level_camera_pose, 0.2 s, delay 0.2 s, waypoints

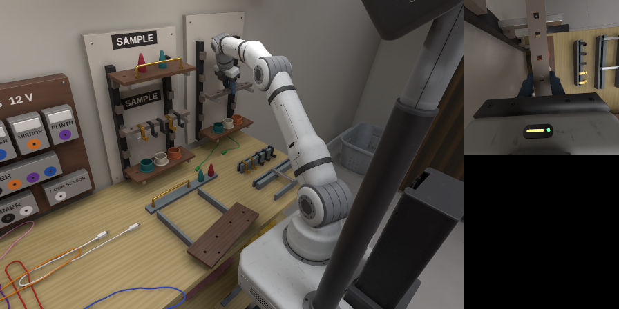R 28 481 1249, 22 94 26, 73 2 -68, 31. Base. Camera 793, 4 55 83, 100 -8 0
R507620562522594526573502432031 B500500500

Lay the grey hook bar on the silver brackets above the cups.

R507620562522594526573502432038
